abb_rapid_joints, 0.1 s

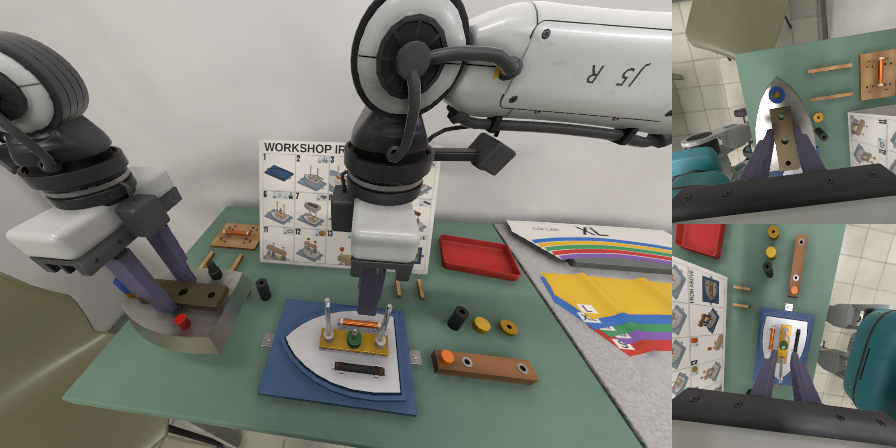R joints 113 16 -86 107 -65 94 2, 334 -10 179, 0 -1 -100, -100 -1 0, 24. L joints 134 67 -110 129 -64 96 -29, 319 268 161, 0 0 -100, 100 1 0, 36. Torso joints 264. Base. Camera 155 11 444, 77 9 -63, 12 -99 0
T_ROB_R: MoveAbsJ [113.5,16.2,-85.6,106.8,-65.2,93.9,1.9], vmax, fine, tool0;
T_ROB_R: g_MoveTo 23.9;
T_ROB_L: MoveAbsJ [133.9,66.7,-110.0,128.7,-64.1,95.7,-29.1], vmax, fine, tool0;
T_ROB_L: g_MoveTo 35.7;
Set_torso [263.7];
Set_base [0.0,0.0,0.0];

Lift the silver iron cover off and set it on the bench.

T_ROB_R: MoveAbsJ [113.3,16.5,-85.5,107.2,-65.3,93.6,1.9], vmax, fine, tool0;
T_ROB_L: MoveAbsJ [129.6,70.9,-114.8,132.3,-72.5,91.5,-30.5], vmax, fine, tool0;
T_ROB_L: g_MoveTo 0.0;
